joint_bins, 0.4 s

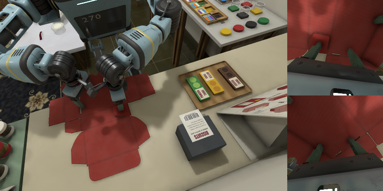R joints 113 43 -88 111 82 -88 14, 477 -182 15, 0 0 -100, 81 -58 0, 85. L joints 117 2 -90 65 94 -86 -28, 548 -48 28, -12 -9 -99, -99 2 12, 85. Torso joints 327. Base. Camera 913 -13 568, -53 11 -84, 33 94 -8

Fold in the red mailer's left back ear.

127 128 128 128 128 129 128 197 138 147 129 141 133 115 124 198 129 128 128 128
